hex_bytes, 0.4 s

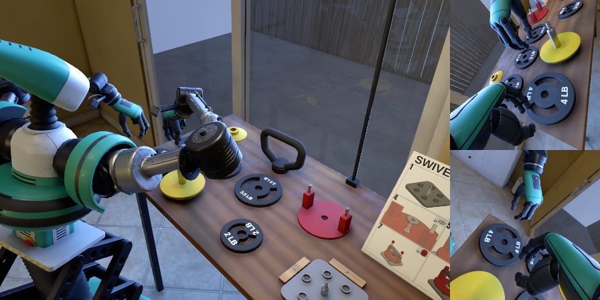R -186 656 1031, -1 100 -1, -55 0 84, 24, tips 15 28 124, 24 67 125, 6 67 125, -10 40 66, -21 39 59. L -348 699 1139, 0 100 1, -100 0 7, 27, tips 15 -26 124, 24 -68 125, 6 -67 125, -10 -41 66, -22 -39 60. Base. Camera 803, -1 56 83, 100 3 0

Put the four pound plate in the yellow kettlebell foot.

83B93BB0580D7F8488B898008008008008008008008008008008008008008008008447F0A3B8007FEB89B78800800800800800800800800800800800800800800800800800800
